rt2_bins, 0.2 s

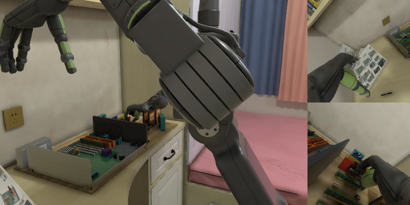R 452 -421 75, 42 -7 -91, 89 -16 42, 8, tips 15 35 124, 24 58 126, 6 58 126, -10 40 66, -21 39 59. L 283 428 474, 0 -2 -100, -100 0 0, 96, tips 15 12 123, 21 -106 124, 4 -106 125, -13 -107 122, -28 -104 102. Base. Camera -54 852 531, 27 -93 -25, -96 -28 -1

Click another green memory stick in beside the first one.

0 128 128 127 128 128 128 234 128 128 128 128 128 128 128 128 128 128 128 128 128 128 128 128 128 128 128 128 128 0 128 128 128 128 128 128 128 128 128 128 128 128 128 128 128 128 128 128
